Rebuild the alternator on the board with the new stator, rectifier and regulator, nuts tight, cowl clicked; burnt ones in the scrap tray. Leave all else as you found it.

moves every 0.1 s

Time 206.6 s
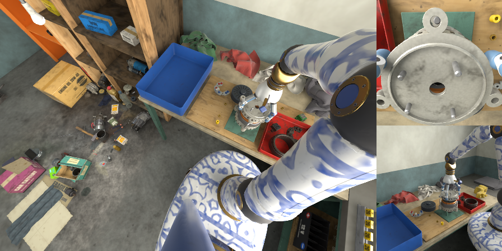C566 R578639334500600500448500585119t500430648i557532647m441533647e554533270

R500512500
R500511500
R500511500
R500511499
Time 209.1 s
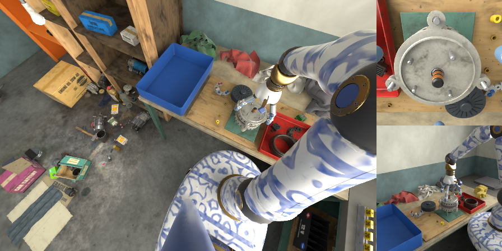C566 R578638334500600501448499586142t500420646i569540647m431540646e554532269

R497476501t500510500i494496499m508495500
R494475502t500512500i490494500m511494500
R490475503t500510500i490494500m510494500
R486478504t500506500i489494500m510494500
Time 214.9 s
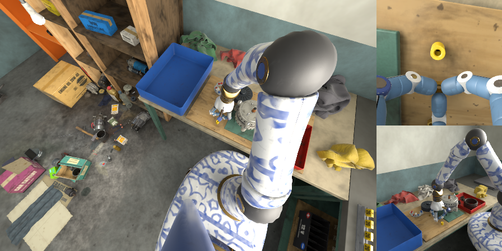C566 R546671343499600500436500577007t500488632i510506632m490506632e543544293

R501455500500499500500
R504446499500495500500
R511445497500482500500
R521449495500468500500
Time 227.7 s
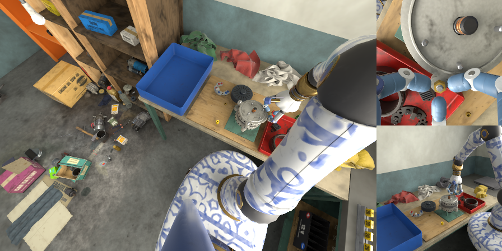C566 R596646330489599502530501595023t500481633i517510633m483509632e558536280

R500500500507440499500
R501500500507439499500t500505500i496498500m504498500
R500501500507439498500t500504500i496497500m504498500
R500501500506440498500t500504500i496497500m504498500
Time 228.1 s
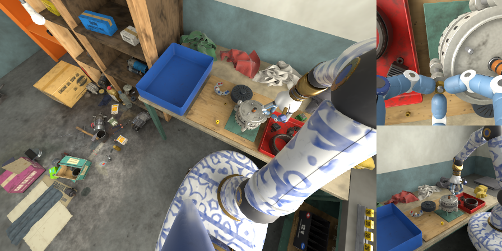C566 R596646330489599503445492583012t500487633i512507633m488507633e561536277

R500500499506440498500t500502500i500499500m504498500e504499498
R500501500504466500500t500501499i497498498m503498498
R499501500499513501500t500502498i495497496m505498496
R500501499495548501500
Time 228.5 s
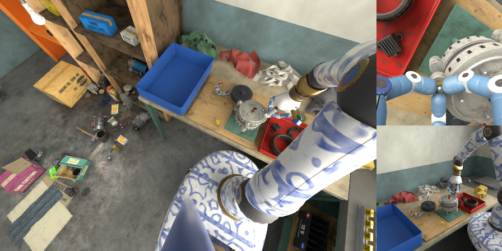C566 R596646330489599503416489554009t500488632i512506632m489506632e562536277

R500501499493560502500i495498497
R500501500493562502500m505498497
R500501500493562502500t500503498i494497497m506498497
R500500500493562502500i493497496e490503508
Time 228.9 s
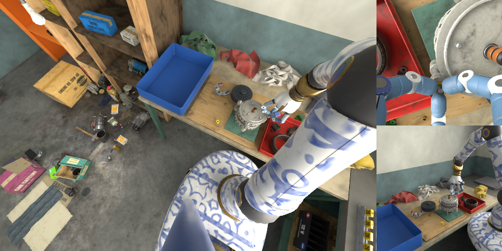C566 R596646330489599503488496599009t500488632i511506632m489506632e560536279

R500501500493561502500t500504497i493497495m507497496
R500501500493561502500i492496494m508497495
R500501500493562502500t500505497
R501501500493562502500t500505497i491495494m509497494
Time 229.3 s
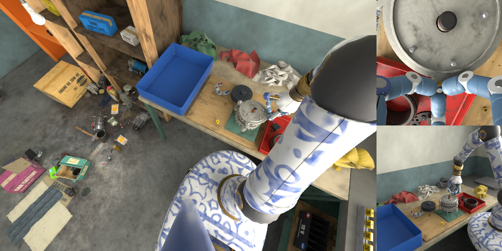C566 R596646330488599503570506571008t500489632i511506632m489505632e556537282

R501501500493561502500t500506496m510497494
R501501500492561502500i490494493m510496493e487506512
R501501500492562502500
R501501500492562502500t500508494i489494492m511496492
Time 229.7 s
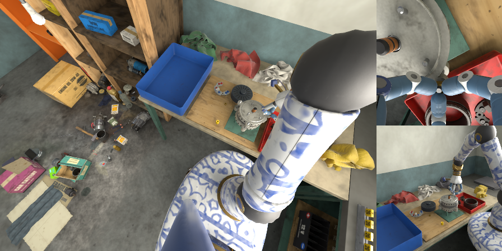C566 R596646330487599503599513489008t500488632i511506631m490505632e551539286

R501501499493561502500m512495491e485508513
R501501500492561502500t500509494i488493492m513495491
R501501500492561502500
R501501499492561502500
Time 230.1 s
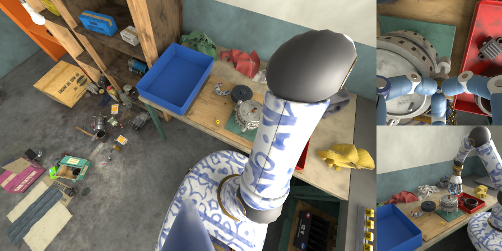C566 R596646330486599503553510416008t500488632i510506631m490505632e545543291

R501501499492561502500
R501501500491562503500t500509493i488493491m514495489e482518520
R501501500491562503500
R501501499491561502500t500505497i494496496m507497495
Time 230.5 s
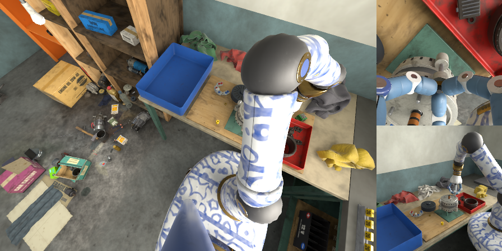C566 R596646330486599504467499405007t500489632i510506632m490506633e538549298

R501501499491561502500t500500501i500499500m500499500
R500501499493548502500t500499501i501500500m499500500
R500501499496524501500t500498501i502501500m498501500
Rt500497500i503502500m498501500
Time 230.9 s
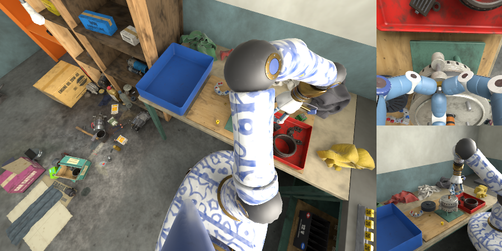C566 R596646330486599504417490445009t500487632i511506632m489506633e533555303

Rt500496500i503502500m497501500
Rt500494500i504503500m494504500
Ri504502501m495503500
Rm497502500
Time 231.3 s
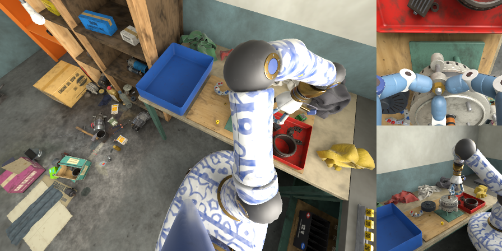C566 R596646329485599503417490445021t500481632i515509632m484509633e533555303

R500500500503485500500e503497498
R501499501506462499500
R501499500508446498500
R500500500509440498500
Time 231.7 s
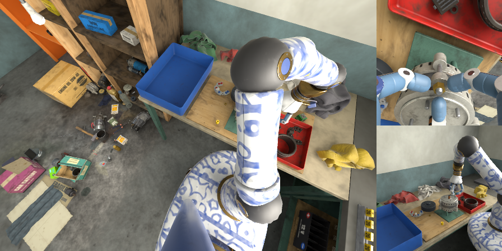C566 R596646330485599503450496413023t500480632i517509632m483509633e537551300

R500500500509440498500
R500500500509440498500
R500499500509440498500e516486485
R500498500509440498500
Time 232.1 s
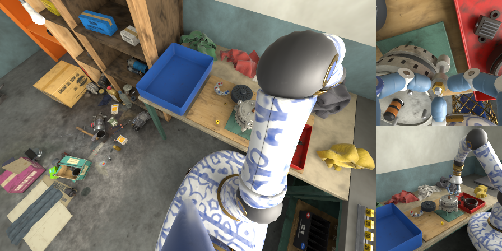C566 R596647330485599503535509407023t500480632i517509632m483509633e544544293

R500499500509440498500
R500499500509440498500
R500500500509440498500e513493488
R500501500509441498500
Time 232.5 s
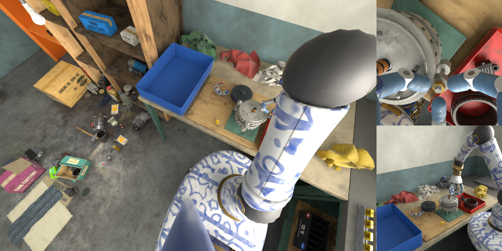C566 R596646330486599503594515470023t500480632i517509632m483509633e551540287

R500501500509441498500
R500500500509440498500
R500499500509440499500
R500499500509440498500e509497494
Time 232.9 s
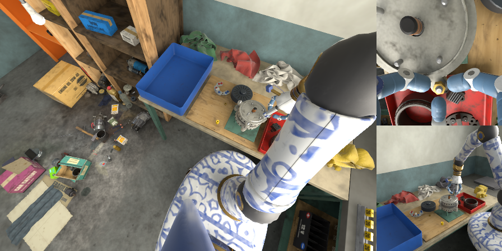C566 R596647330485599504583510554023t500480632i517509632m483509633e556538283

R500499500509440498500
R499500500508440498500t500501500m501500500
R501500500509440498500t500505500i496498500m505498500
R501499500509440498500
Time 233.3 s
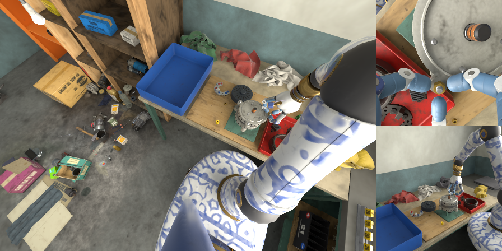C566 R596647330485599504511498599020t500482632i516509633m484509633e560537280

R500500499509440498500t500504500i496498500m504498500
R499501500509440498500t500504500i496498500m504497500
R500501500509440498500t500504500i496498500m504497500e505500497
R500500500509441498500t500501500i500499500m502499500
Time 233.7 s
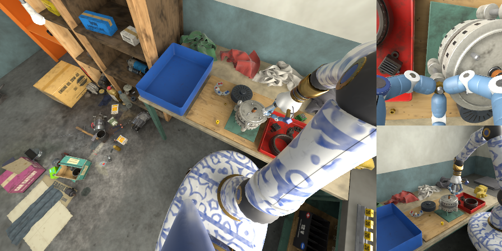C566 R596647330485599504430487571010t500487633i512508633m488506633e563536278

R500500500504471499500t500502498i495496496m505498496
R500501500497518501500
R500501499492550502500t500503498i494497497m506498496
R500500499491560503500
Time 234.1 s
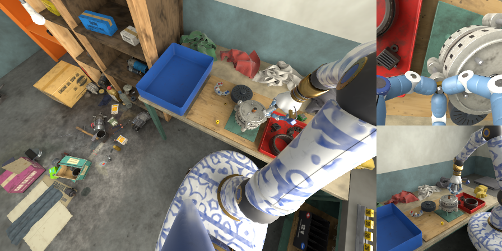C566 R596647330485599504435487575009t500488632i511506632m489506632e563536278

R500500500491561503500i494497496m506497497
R500501500490561502500t500504498i493496496m507497497e490502508
R500501500490561502500i492496495m508497496
R500501500491561502500t500505497i492495494
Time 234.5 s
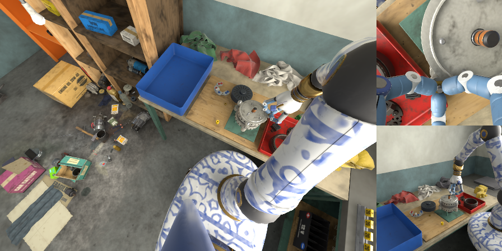C566 R596647330485599504519499598008t500488632i511506632m490505632e560537280

R500501500491560502500i491495494m509497495
R500501500490560502500t500506496i490494493m509497494
R500501500490561503500m510496494e488505511
R500501500491561502500t500507495i489494492m511496493
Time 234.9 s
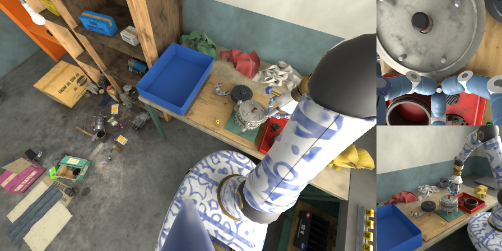C566 R596646330484599504587512547008t500488632i511506632m490505632e556538284

R500501500491560502500
R500501500491560502500t500508494i488493492m512495492
R500501500490561502500t500509494i488493491m513495491e485508513
R500501500490561502500
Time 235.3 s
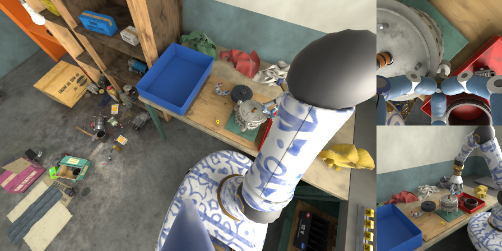C566 R596646330485599504591516461007t500488633i511506632m490505633e550540288

R500501500490561502500t500510492i486492490m514494489
R500501500491560502500
R500502500491560502500e482513518
R501501500491561502500
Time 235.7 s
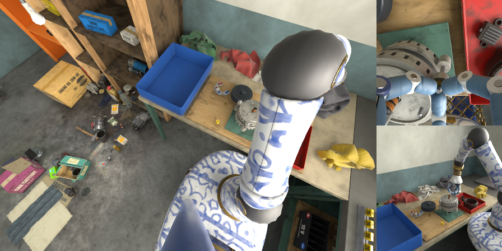C566 R596646330485599504526508404007t500488632i510506632m490505633e544544293

R501501500490561502500
R501501500490561503500t500510493i487492491
R501501500490560503500t500505497i494496496m507497495e483521520
R500501500490560502500t500499500i500499500m500499500
